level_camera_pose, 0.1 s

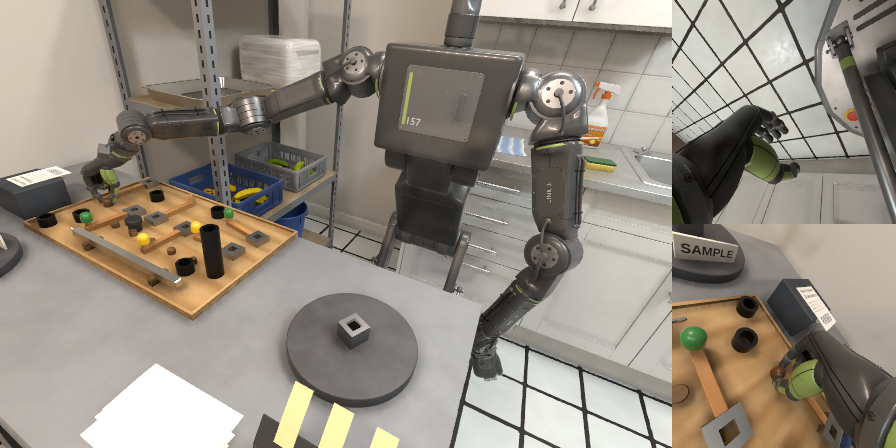R -579 448 813, -3 100 1, -100 -3 2, 6, tips 15 31 124, 15 61 125, 6 44 73, -10 40 64, -21 39 58. L 512 865 702, 45 49 74, -13 -79 60, 50, tips 15 -14 125, 21 -79 126, 4 -80 125, -12 -80 122, -28 -82 109. Base. Camera 1327, 4 51 86, 100 -7 0
R355612453497600501400497502006t500500500i500500500m500500500r500500500l500500500 L628716425545549574487421560050t500500500i500500500m500500500r500500500l500500500 B500500500

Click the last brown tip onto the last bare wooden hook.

R355612453497600501400497502000t505535483i507467482m500500497r500500497l501500498 L628716426545550575487421560050t500501500m500501500
